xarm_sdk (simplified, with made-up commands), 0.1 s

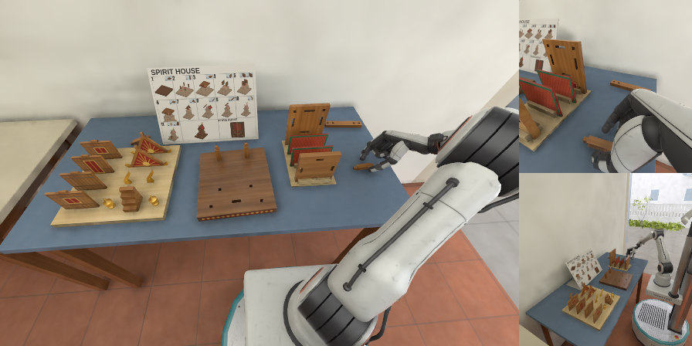R 526 -309 16, -8 55 -83, 99 14 0, 22, tips 21 36 177, 22 97 178, 9 62 106, -14 57 94, -30 56 85. Base. Head -4 51. Camera 17 149 615, 63 -4 -78, -7 -100 0
arm.set_servo_cartesian([526.1, -309.2, 15.8, -179.8, -33.7, 97.8])
arm.set_gripper_position(140)
arm.move_thumb(21.4, 35.8, 177.1)
arm.move_index(21.6, 97.4, 178.4)
arm.move_middle(9.0, 61.6, 105.8)
arm.move_ring(-13.8, 57.3, 93.8)
arm.move_little(-29.9, 55.6, 84.5)
base.move(0.0, 0.0, 0.0)
head.move(-4.0, 50.9)

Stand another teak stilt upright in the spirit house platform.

arm.set_servo_cartesian([527.2, -309.2, 0.6, -180.0, -33.4, 97.8])
arm.set_gripper_position(139)
arm.move_thumb(21.2, 35.9, 177.1)
arm.move_index(21.4, 96.8, 178.3)
arm.move_middle(8.9, 61.7, 105.9)
arm.move_little(-29.7, 55.7, 83.8)
base.move(-0.1, -0.1, 0.0)
